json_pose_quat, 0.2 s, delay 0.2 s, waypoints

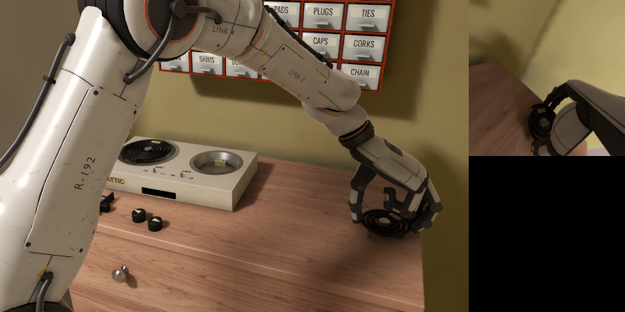R 722 -125 37, 1 -1 -100, 52 -86 1, 89, tips 22 12 177, 34 123 178, 9 122 178, -14 57 88, -30 56 79. Base. Camera 7 -363 505, 66 61 -43, 68 -74 0
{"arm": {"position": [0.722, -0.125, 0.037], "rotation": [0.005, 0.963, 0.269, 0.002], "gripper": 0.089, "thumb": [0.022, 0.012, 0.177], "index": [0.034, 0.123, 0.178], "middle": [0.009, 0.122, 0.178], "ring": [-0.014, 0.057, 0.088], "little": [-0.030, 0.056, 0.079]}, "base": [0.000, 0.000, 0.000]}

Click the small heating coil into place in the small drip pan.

{"arm": {"position": [0.717, -0.101, 0.048], "rotation": [0.005, 0.962, 0.273, 0.002], "gripper": 0.074, "thumb": [0.022, 0.029, 0.176], "index": [0.033, 0.112, 0.178], "middle": [0.009, 0.113, 0.177], "ring": [-0.014, 0.058, 0.082], "little": [-0.030, 0.058, 0.075]}}
